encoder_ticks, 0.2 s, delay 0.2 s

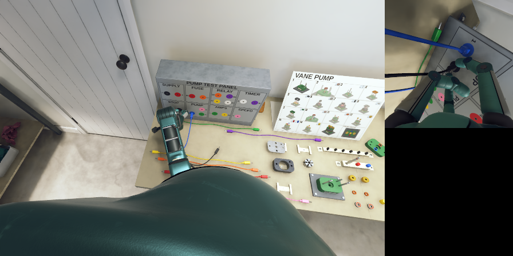R joints -34 17 79 -5 -85 25, 551 246 930, 79 13 -60, 60 9 80, 35, tips 0 29 105, 21 12 152, -21 12 152. Torso joints 811. Base. Head 18 61. Camera 93 21 1688, 47 15 -87, 32 -95 0
1661,2246,2950,1988,1083,2333,35,0,29,105,21,12,152,-21,12,152,811,0,0,2048,2257,2737

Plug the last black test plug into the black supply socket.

1658,2231,2984,1987,1063,2334,35,0,29,107,21,12,153,-21,12,152,811,0,0,2048,2256,2737
